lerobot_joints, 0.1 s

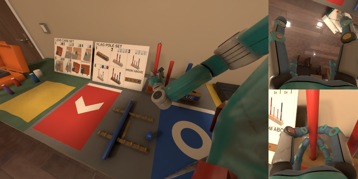R joints 23 51 -77 91 -41 -101 -95, 417 -482 958, 71 -70 2, -48 -51 -71, 25, tips 0 -19 122, 19 0 123, 0 19 122, -19 0 122. L joints 88 55 -62 89 -81 103 -35, 490 224 1272, 0 0 -100, 0 -100 0, 126, tips 0 73 123, 73 0 123, 0 -73 123, -73 0 123. Torso joints 628. Base. Head -42 39. Camera 140 -57 1234, 58 -52 -63, -67 -74 0
{"right_j1.pos": 22.5, "right_j2.pos": 51.1, "right_j3.pos": -77.4, "right_j4.pos": 90.8, "right_j5.pos": -40.8, "right_j6.pos": -101.0, "right_j7.pos": -94.6, "right_grip.pos": 20, "right_thumb_x.pos": 0.0, "right_thumb_y.pos": -19.3, "right_thumb_z.pos": 122.5, "right_index_x.pos": 18.7, "right_index_y.pos": 0.0, "right_index_z.pos": 122.9, "right_middle_x.pos": 0.0, "right_middle_y.pos": 19.0, "right_middle_z.pos": 122.2, "right_ring_x.pos": -19.0, "right_ring_y.pos": 0.0, "right_ring_z.pos": 122.4, "left_j1.pos": 87.9, "left_j2.pos": 54.5, "left_j3.pos": -62.2, "left_j4.pos": 89.5, "left_j5.pos": -81.2, "left_j6.pos": 102.6, "left_j7.pos": -35.0, "left_grip.pos": 100, "left_thumb_x.pos": 0.0, "left_thumb_y.pos": 72.7, "left_thumb_z.pos": 123.1, "left_index_x.pos": 72.8, "left_index_y.pos": 0.0, "left_index_z.pos": 123.1, "left_middle_x.pos": 0.0, "left_middle_y.pos": -72.8, "left_middle_z.pos": 123.1, "left_ring_x.pos": -72.8, "left_ring_y.pos": 0.0, "left_ring_z.pos": 123.1, "t1.pos": 628.5, "forward.pos": 0.0, "left.pos": 0.0, "turn_left.pos": 0.0, "pan.pos": -42.0, "tilt.pos": 39.0}

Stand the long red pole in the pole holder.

{"right_j1.pos": 22.5, "right_j2.pos": 51.0, "right_j3.pos": -77.4, "right_j4.pos": 90.6, "right_j5.pos": -40.7, "right_j6.pos": -100.8, "right_j7.pos": -94.5, "right_grip.pos": 8, "right_thumb_x.pos": 0.0, "right_thumb_y.pos": -7.3, "right_thumb_z.pos": 116.5, "right_index_x.pos": 0.7, "right_index_y.pos": -2.0, "right_index_z.pos": 112.9, "right_middle_x.pos": 1.0, "right_middle_y.pos": 3.0, "right_middle_z.pos": 114.2, "right_ring_x.pos": -2.0, "right_ring_y.pos": -2.0, "right_ring_z.pos": 113.4, "left_j1.pos": 87.9, "left_j2.pos": 54.4, "left_j3.pos": -62.2, "left_j4.pos": 89.3, "left_j5.pos": -81.3, "left_j6.pos": 102.7, "left_j7.pos": -35.0, "left_grip.pos": 100, "left_thumb_x.pos": 0.0, "left_thumb_y.pos": 72.7, "left_thumb_z.pos": 123.1, "left_index_x.pos": 72.8, "left_index_y.pos": 0.0, "left_index_z.pos": 123.1, "left_middle_x.pos": 0.0, "left_middle_y.pos": -72.8, "left_middle_z.pos": 123.1, "left_ring_x.pos": -72.8, "left_ring_y.pos": 0.0, "left_ring_z.pos": 123.1, "t1.pos": 628.4, "forward.pos": 0.1, "left.pos": 0.0, "turn_left.pos": 0.0, "pan.pos": -42.0, "tilt.pos": 39.0}
